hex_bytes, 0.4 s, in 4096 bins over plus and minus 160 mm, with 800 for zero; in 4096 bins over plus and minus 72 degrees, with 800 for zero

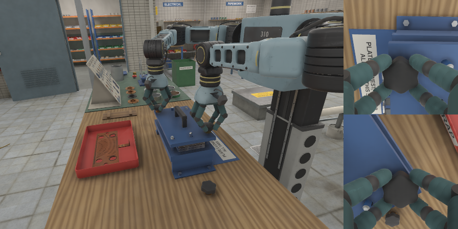R -64 297 749, 0 100 0, -95 0 30, 18, tips 19 -17 129, 19 17 130, -19 18 130, -19 -18 130. L 107 297 571, 0 100 1, -96 0 -26, 18, tips 19 16 129, 19 -17 130, -19 -18 130, -19 18 130. Base. Camera 1291, -1 41 91, 100 3 0

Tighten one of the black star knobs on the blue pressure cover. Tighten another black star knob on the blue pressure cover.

7FF7F4804800804D87F9180080080080080080080080080080080080080E8008048057FFD85F9A800800800800800800800800800800800800800800800
